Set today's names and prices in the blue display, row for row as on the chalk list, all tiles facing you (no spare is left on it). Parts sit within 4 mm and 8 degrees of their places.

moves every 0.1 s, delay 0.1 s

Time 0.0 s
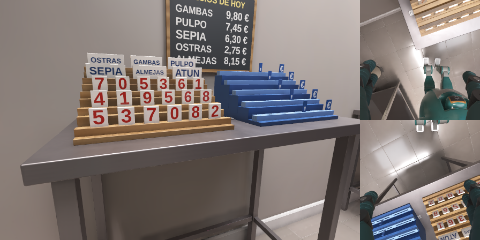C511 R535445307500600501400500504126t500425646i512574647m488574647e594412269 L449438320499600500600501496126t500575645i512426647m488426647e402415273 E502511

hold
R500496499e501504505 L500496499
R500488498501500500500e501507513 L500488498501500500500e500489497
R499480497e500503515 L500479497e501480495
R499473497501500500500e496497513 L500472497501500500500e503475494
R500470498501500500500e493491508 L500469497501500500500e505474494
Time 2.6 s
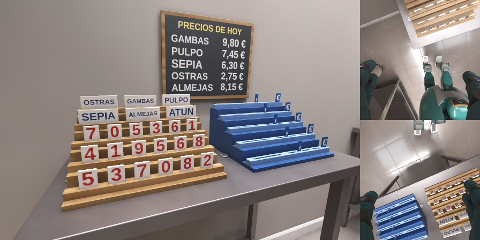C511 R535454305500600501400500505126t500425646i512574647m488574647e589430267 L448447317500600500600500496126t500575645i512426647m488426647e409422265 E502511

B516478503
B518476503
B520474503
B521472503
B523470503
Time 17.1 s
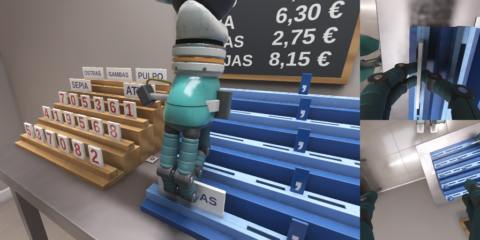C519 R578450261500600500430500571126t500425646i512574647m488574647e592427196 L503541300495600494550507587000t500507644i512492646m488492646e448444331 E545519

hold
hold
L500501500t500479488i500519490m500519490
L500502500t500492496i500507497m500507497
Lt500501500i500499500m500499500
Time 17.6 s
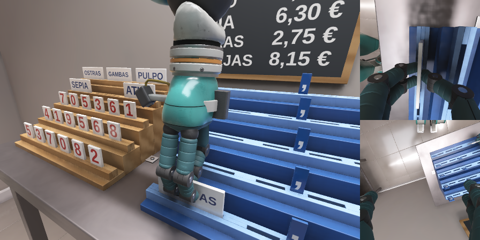C519 R578450261500600501430500571126t500425646i512574647m488574647e592427196 L503542300496600494550507587000t500508645i512492646m488492646e448444331 E545519

Lt500502500i500498500m500498500
Lt500503500i500497500m500497500
Lt500503500i500496500m500496500
Lt500503500
L500498500
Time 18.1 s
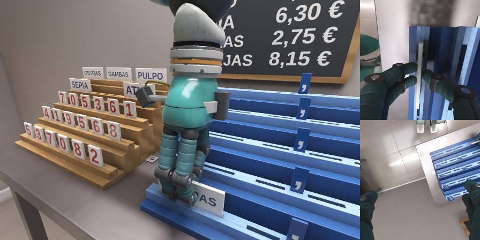C519 R578450261500600500430500571126t500425646i512574647m488574647e592427196 L503542300495600494550507587009t500513645i512487646m488487646e448444331 E545519

L500487500t500502500
L499474501t500502500
L492467507503500499500
L484467514505500497500i500499500
L475476521505500497500m500499500
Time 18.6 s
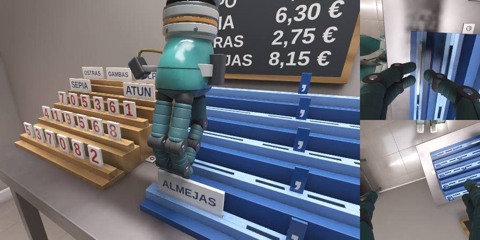C519 R578450261500600501430500571126t500425646i512574647m488574647e592427196 L500529304498600498550503587011t500515645i512486646m488486647e437438329 E545519

L469486527505500498500e449500491
L466492530505500498500t500501501e448505488
L466494530505500497500e447511486
L466495530505500497500e449513482
L465495530505500498500
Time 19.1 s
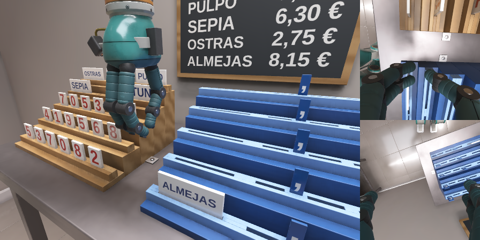C519 R578451261500600501430500571126t500425646i512574647m488574647e592428196 L482524320504600507549492587013t500516646i512485647m488485647e409443322 E545519

L466494530506500498500
L467494529506500498500
L471495526
L478496520501500499500
L488498511
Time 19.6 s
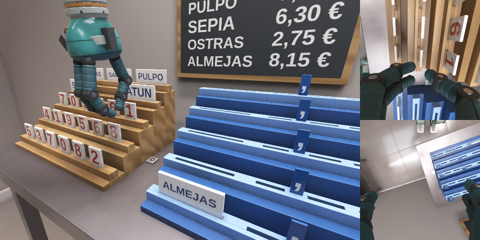C519 R578451261500600501430500571126t500425646i512574647m488574647e592428196 L465521335507599514549484586013t500516646i512485647m488485647e390450310 E545519

L496500504
hold
hold
L502514500
L503527500
L502528500
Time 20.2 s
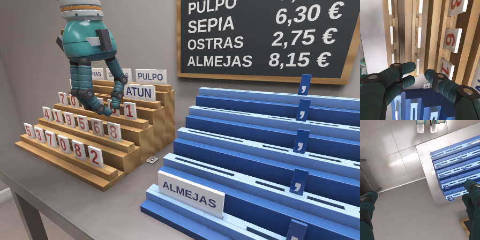C519 R578451260500600501430500571126t500425646i512574647m488574647e592428196 L465525335507599514549484586013t500516646i512485647m488485647e391450311 E545519

L500522499t500495500i500504500m500504500
L500513499t500494500i500505500m500505500
L500506500t500494500
Lt500494500i500505500m500505500
L500499500499500501500t500494500i500505500m500505500
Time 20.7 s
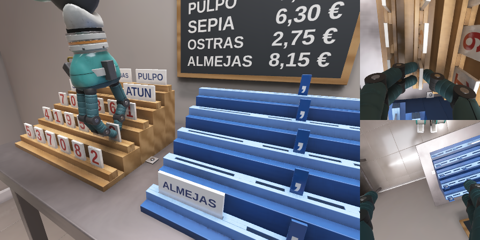C519 R578451261500600501430500571126t500425646i512574647m488574647e592427196 L465533335507599514549484586003t500510646i512490647m488490647e392450313 E545519

L500490501495500504500t500498499i500501500m500501500
L501478502490500506500t500487493i500509495m500509495
L502466501492500504500t500476485i500518490m500518490
L504462497t500470479i500524486m500524486
L516470486499500501500
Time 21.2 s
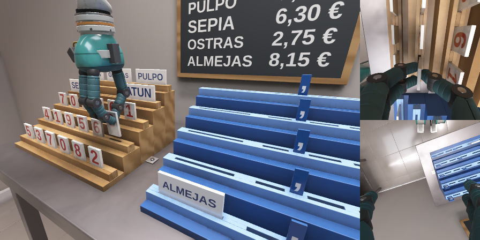C519 R578451261500600500430500571126t500425646i512574647m488574647e592427196 L466520335501600504550496587000t500507645i512491646m488491646e394448314 E545519

L530483475498500501500t500472481i500524487m500524487
L539496470498500501500t500472482e537484518
L542504468498500501500e544480519
L542507467498500501500
L542507466497500501500
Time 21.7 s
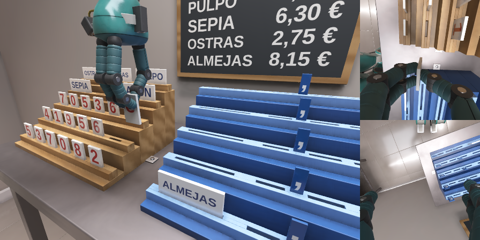C519 R578451261500600500430500571126t500425646i512574647m488574647e592427196 L483517321499600501550500587000t500507644i512491646m488491646e414439323 E545519

L542508466497500501500
L543508467498500501500
L543508468498500500500e559491504
L542507468497500500500e556493500
L541508467497500501500e557497497
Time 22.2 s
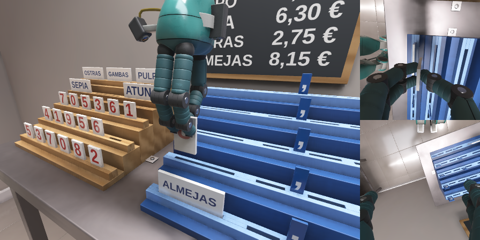C519 R578450261500600500430500571126t500425646i512574647m488574647e592427196 L507521303497600497550504587000t500507644i512491646m488491646e446434327 E545519

L540511468e556501494
L534510474499500500500
L524508481
L512505489
hold
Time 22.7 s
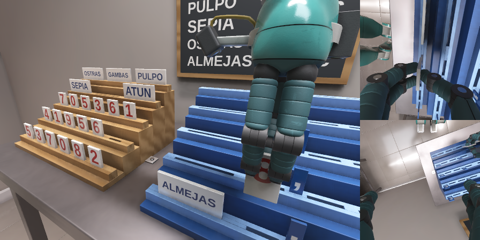C519 R578451261500600500430500571126t500425646i512574647m488574647e592427196 L524526288495600495550507586000t500507644i512491646m488491646e468435324 E545519

hold
L500500501
L500503501
L500514502
L500525503499500500500
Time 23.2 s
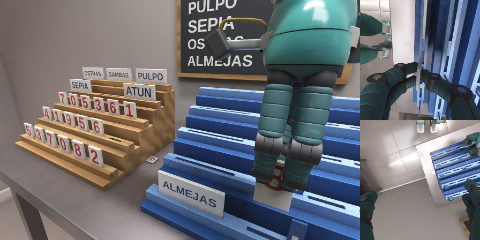C519 R578451261500600501430500571126t500425646i512574647m488574647e592427196 L525527288496600495550507586000t500507644i512491646m488491646e469436324 E545519

L501526502
L501520501
L500514500
L499511500
L500510500
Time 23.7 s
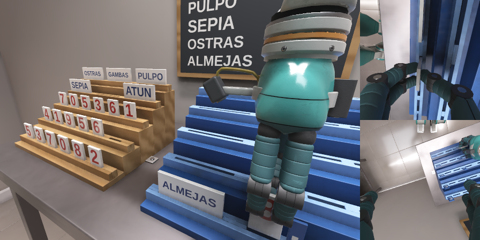C519 R578451261500600501430500571126t500425646i512574647m488574647e592427196 L525539289496600494550508586000t500507644i512491646m488491646e472442326 E545519

L500510500
L500506500t500473483m500525487
hold
hold
L500501500t500479488i500519491m500519491
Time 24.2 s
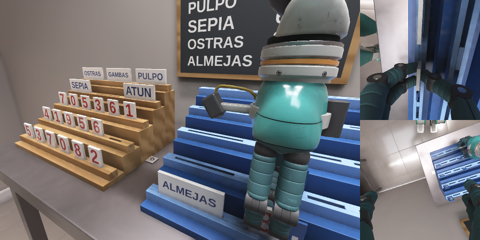C519 R578451261500600501430500571126t500425646i512574647m488574647e592427196 L525542289496600494550508586000t500507645i512491646m488491646e473444326 E545519

Lt500493496i500507497m500507497
Lt500501500i500499500m500499500
Lt500502500i500498500m500498500
Lt500502500i500497500m500497500
Lt500503500i500496500m500496500
hold
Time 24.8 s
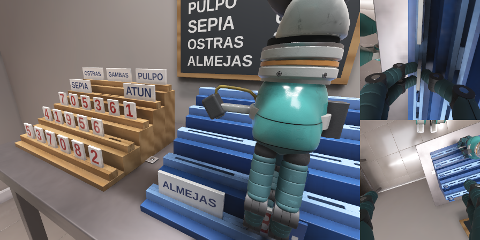C519 R578451261500600500430500571126t500425646i512574647m488574647e592427196 L525542289496600494550508586005t500510645i512488646m488488646e473444326 E545519

L500498500t500503500i500498500m500498500
L500487500t500503500
L499474501t500503500e490483497
L493467507502500499500
L485465515503500498500
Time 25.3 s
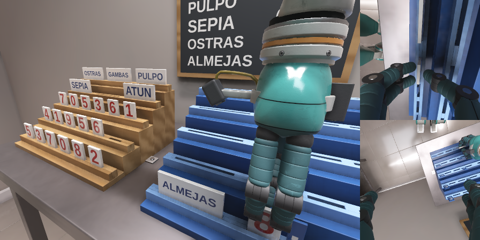C519 R578451261500600501430500571126t500425646i512574647m488574647e592427196 L523533291496600495550506587011t500515645i512486646m488486646e468438325 E545519

L476473524504500498500
L469483532504500498500
L466488536504500498500t500501500
L465489537504500498500e448499500
L465490537504500499500
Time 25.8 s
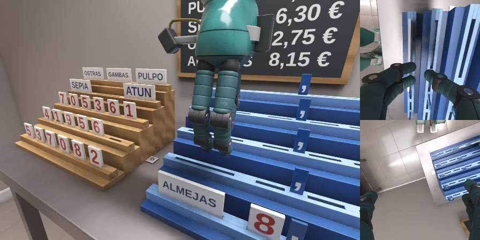C519 R578451261500600501430500571126t500425646i512574647m488574647e592427196 L507522308501600502550498587012t500516645i512486646m488486646e441434327 E545519

L466490536504500499500
L466490537504500498500
L465490537504500498500
L465490537504500498500
L466490536504500498500
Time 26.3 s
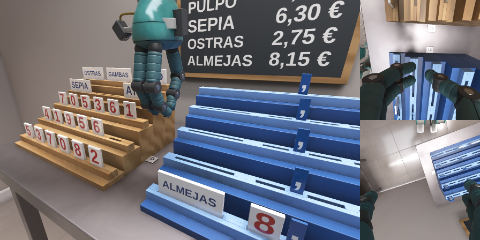C519 R578450261500600501430500571126t500425646i512574647m488574647e592427196 L488517328505599509550490586013t500516645i512486646m488486646e413440323 E545519

L466490536504500499500
L466491535504500499500
L472492530503500499500
L479494523
L489497513
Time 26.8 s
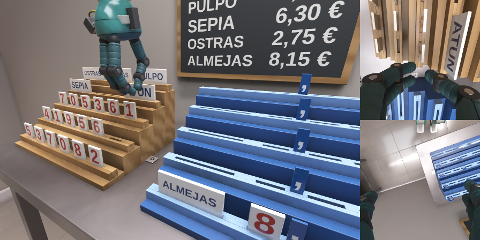C519 R578450261500600501430500571126t500425646i512574647m488574647e592427196 L473512344507599514550484585013t500516645i512486646m488486646e397446315 E545519

L497499504
hold
hold
L500515500
L500529501
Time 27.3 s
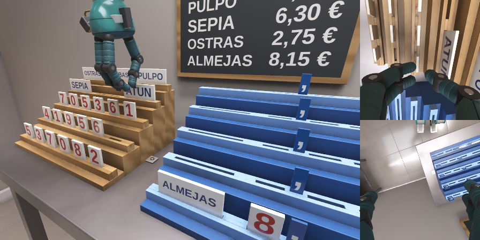C519 R578450260500600501430500571126t500425646i512574647m488574647e592427196 L471514346507599514550484585013t500516645i512486646m488486646e397447315 E545519

L500530500
L500523499t500497500i500503500m500504500
L500514499t500496500i500504500
L499506500t500496500i500504500m500505500
Lt500496500i500504500m500505500
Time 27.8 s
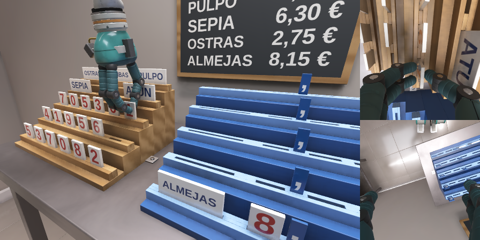C519 R578450261500600501430500571126t500425646i512574647m488574647e592427196 L471525346507599514550484585007t500513645i512489646m488489646e398448317 E545519

L500498501499499501500t500496500i500504500m500505500
L500489501494499503500t500496500i500504500m500505500
L501478501490500505500t500499500i500501500m500501500
L502467500492501504500t500489494i500509496m500509495e510490502
L504462497t500477487i500517491m500518490
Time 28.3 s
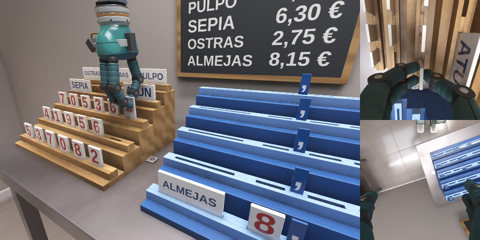C519 R578450261500600500430500571126t500425646i512574647m488574647e592427196 L471518346502600505550495587003t500511646i512491647m488492647e401445318 E545519

L515471485499500501500t500470480i500524486m500524485
L526486473t500472482m500523487
L534498468499500501500m500524487
L536506466498500501500
L535510465498500501500e536485512
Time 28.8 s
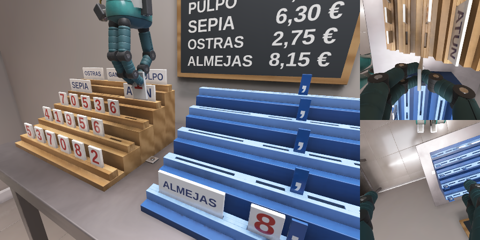C519 R578451261500600500430500571126t500425646i512574647m488574647e592427196 L483509335500600502550498587000t500508644i512492646m488493646e412439322 E545519

L535511465498500501500e539484509
L536510465
L536511465498500500500
L536510466498500500500
L535510466498500500500e549492501
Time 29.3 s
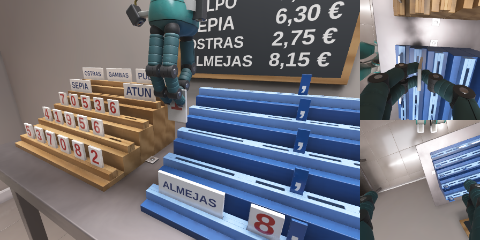C519 R578451261500600500430500571126t500425646i512574647m488574647e592427196 L505515313498600499550502587000t500508644i512492646m488493646e436433326 E545519

L535510466498500500500
L536510465498500500500
L536510465498500501500
L535511466
L535512466498500500500e548502488
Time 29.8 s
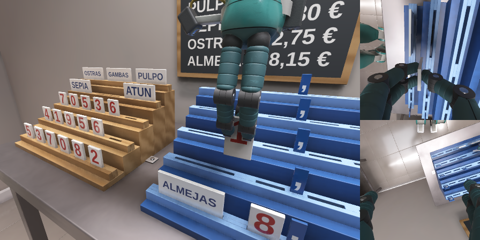C519 R578450261500600500430500571126t500425646i512574647m488574647e592427196 L522520296496600497550505587000t500508644i512492646m488493646e464432323 E545519

L534513467498500500500
L529511472
L521509479
L511506489
hold
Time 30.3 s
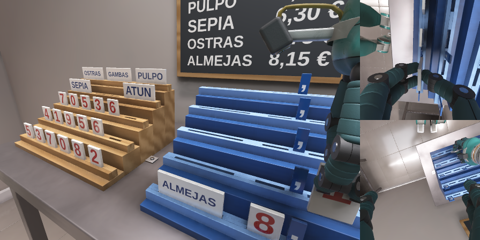C519 R578450260500600500430500571126t500425646i512574647m488574647e592427196 L537526281496600495550506586000t500508644i512492646m488493646e482434317 E545519

hold
hold
hold
hold
L500514500499502501500
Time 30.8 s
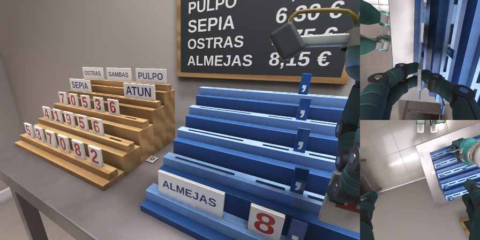C519 R578450261500600501430500571126t500425646i512574647m488574647e592427196 L538527281497600495550506586000t500508644i512492646m488493646e482434317 E545519

L500526501498503501500
L500527501498502501500
L501519500
L500514500
L500512500
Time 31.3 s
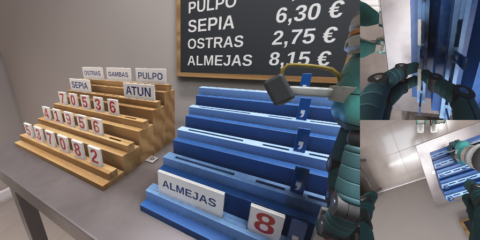C519 R578450261500600501430500571126t500425646i512574647m488574647e592427196 L538538281495600493552509585000t500508644i512492646m488493646e485441319 E545519

L500511500
L500509500
L500506500
hold
hold
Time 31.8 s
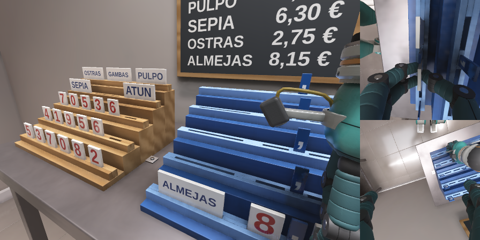C519 R578450261500600501430500571126t500425646i512574647m488574647e592427196 L538542281495600493552509585000t500508644i512492646m488493646e487444319 E545519

hold
Lt500486493i500513494m500513494
L500501500t500501500i500501500m500501500
Lt500501500i500499500m500499500
Lt500502500i500497500m500497500
Lt500503500i500496500m500496500
hold
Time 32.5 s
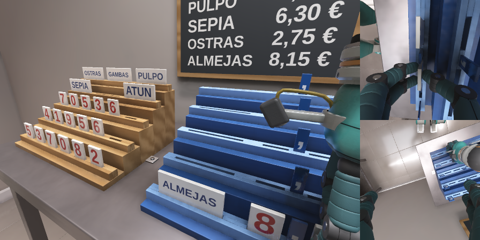C519 R578450261500600500430500571126t500425646i512574647m488574647e592427196 L538542281495600493552509585005t500512645i512490646m488490646e487444319 E545519

hold
L500498500i500498500m500497500
L500486500t500501500i500498500
L499474501t500502501
L492467506501500499500
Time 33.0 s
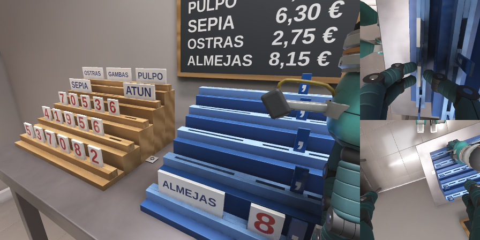C519 R578450261500600501430500571126t500425646i512574647m488574647e592427196 L537536281495600493552509585010t500514645i512486646m488487647e484441319 E545519

L483467514502500499500m500499500e471476504
L471475524
L462485531502499500500
L457492535502499499500
L457493536502500499500
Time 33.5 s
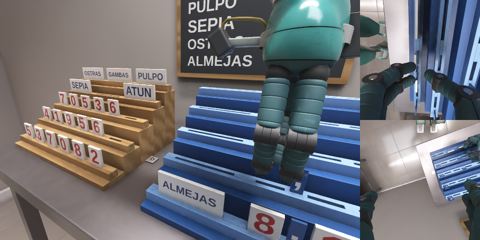C519 R578451261500600501430500571126t500425646i512574647m488574647e592427196 L519524297498600496552504585012t500515646i512486646m488486647e461433325 E545519

L458494535502500500500
L458494534502500500500e445501503
L458494535502500499500e443504499
L458494535502499499500e443508496
L458493535e444509492
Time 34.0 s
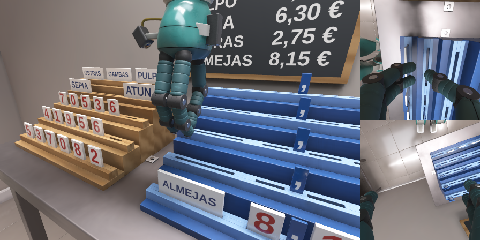C519 R578450261500600501430500571126t500425646i512574647m488574647e592427196 L496521316500600500551500586012t500515646i512486646m488486647e429435326 E545519

L457494535502500500500
L458493535503500500500
L458494535502499500500
L458494535502499499500
L458494535502500499500
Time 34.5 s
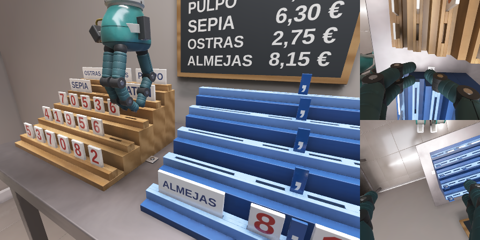C519 R578450261500600501430500571126t500425646i512574647m488574647e592427196 L475518334501600503550497586012t500515646i512486646m488486647e402444318 E545519

L458494535502500500500
L458493536503500500500
L459493535503500499500
L458494535502499499500
L458494535502499500500e485512488
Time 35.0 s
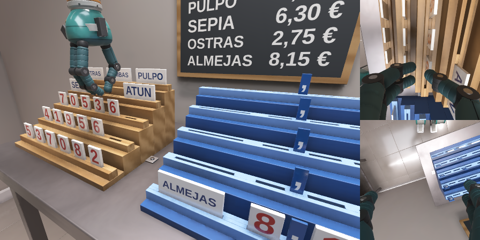C519 R578450261500600501430500571126t500425646i512574647m488574647e592427196 L451514353503600506550493586012t500515646i512486646m488486647e387452308 E545519

L460494534502500500500
L467494528
L475496520
L488498511
hold
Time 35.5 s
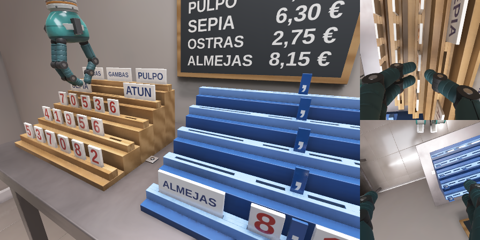C519 R578450261500600501430500571126t500425646i512574647m488574647e592427196 L436512366503600507550492586012t500515646i512486646m488486647e384454306 E545519

L500500501
L500500500
L500502500
L501515499
L501528499501500500500
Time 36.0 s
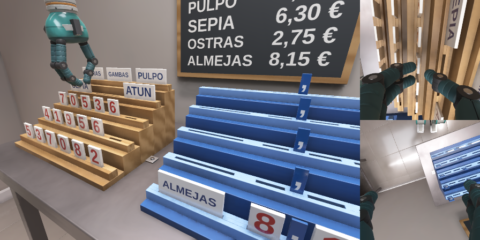C519 R578450261500600501430500571126t500425646i512574647m488574647e592427196 L436514366503600508550492586012t500515646i512486646m488486647e384454306 E545519

L500529500
L500523500t500496500i500504500m500504500
L500514500t500495500m500505500
L500506500t500495500i500504500m500505500
Lt500495500i500505500m500505500
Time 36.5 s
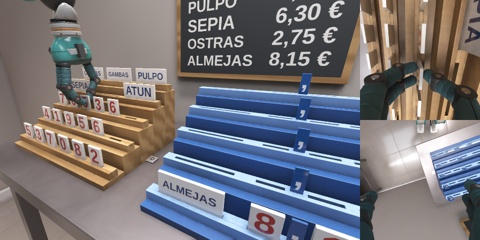C519 R578450261500600501430500571126t500425646i512574647m488574647e592427196 L436525366503600509550491586005t500511646i512489646m488490647e385454306 E545519

L500498500499500500500t500495500i500505500m500505500
L500489500497500501500t500500499i500502500m500501500
L500478501496500502500t500488494i500508496m500509496
L501468500497500502500t500477486i500517491m500518490
L504463497t500469480i500523487m500524486e502502503
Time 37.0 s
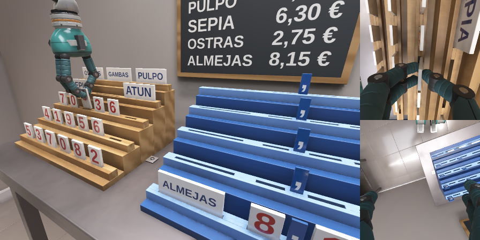C519 R578450261500600500430500571126t500425646i512574647m488574647e592427196 L436516366501600504550496587000t500509645i512492646m488492647e386452307 E545519

L516469486t500471481e503500503
L530482476499500501500e505496504
L538496469498500501500t500472482
L541503468i500523487
L541506467499500500500
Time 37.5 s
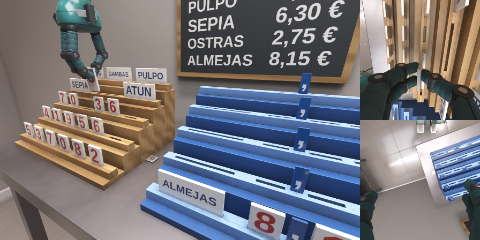C519 R578450261500600500430500571126t500425646i512574647m488574647e592427196 L451508353500600503550497587000t500508644i512492646m488492646e389450310 E545519

L541507466498500500500
L541508466
L541507468498500500500e526484514
L541507467
L541506467499500500500
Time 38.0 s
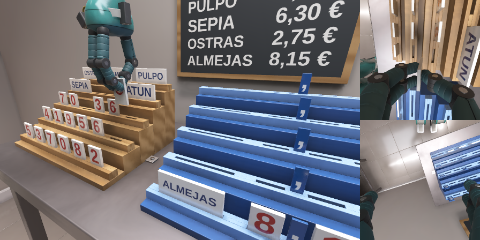C519 R578450260500600501430500571126t500425646i512574647m488574647e592427196 L474512335499600501550499587000t500508644i512492646m488492646e402443318 E545519

L540508467498500501500
L541506468
L541507467499500500500e546485512
L541507467499500500500e550485509
L541506467499500500500e550486506
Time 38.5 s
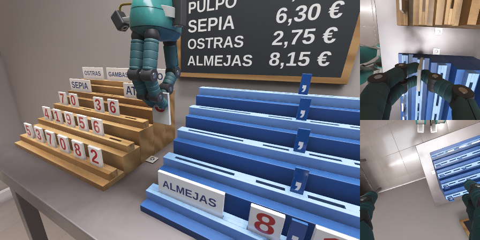C519 R578450261500600500430500571126t500425646i512574647m488574647e592427196 L497516317498600499550502587000t500508644i512492646m488492646e427434325 E545519

L541506467498500500500e552489503
L541507467e554492500
L541507468e553495497
L541506467499500500500e553497493
L541507467498500500500e553500490
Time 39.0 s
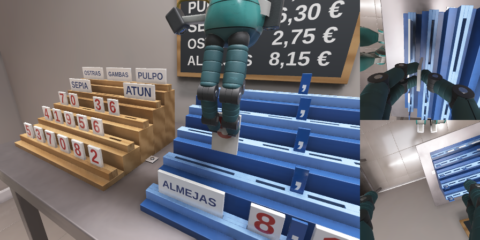C519 R578450260500600501430500571126t500425646i512574647m488574647e592427196 L521520297497600497550505586000t500508644i512492646m488492646e457431324 E545519

L541507467
L541508468499500500500
L541508467499500500500
L539510468499500500500
L532509474
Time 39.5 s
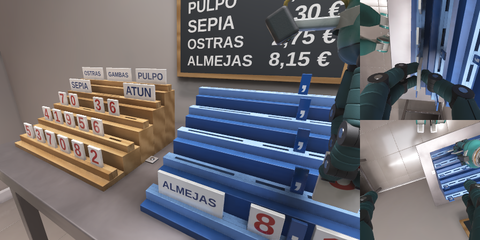C519 R578451261500600500430500571126t500425646i512574647m488574647e592427196 L543525279496600495550507586000t500508644i512492646m488492646e484434315 E545519

L524508481
L513505490
Lt500473483m500524487
hold
hold
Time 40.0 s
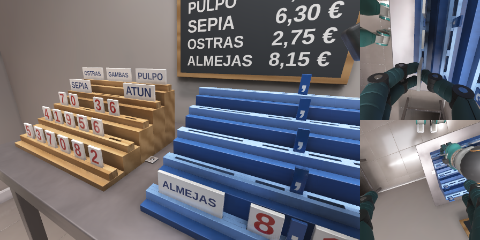C519 R578450261500600501430500571126t500425646i512574647m488574647e592427196 L548526275496600495550506586000t500508644i512492646m488492646e491436312 E545519

hold
hold
L500513501498500501500
L500526502497499501500
L500528501498499501500
L501520500
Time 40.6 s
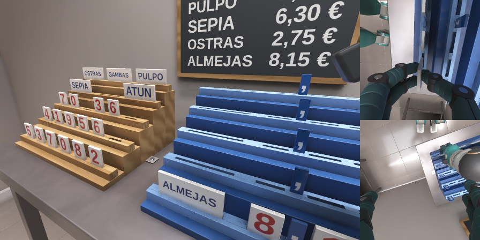C519 R578451261500600500430500571126t500425646i512574647m488574647e592427196 L548534276495600492549509587000t500508644i512492646m488492646e493442313 E545519

L501514500
L500511500
L499510500
L500510500
L500506500e503500498
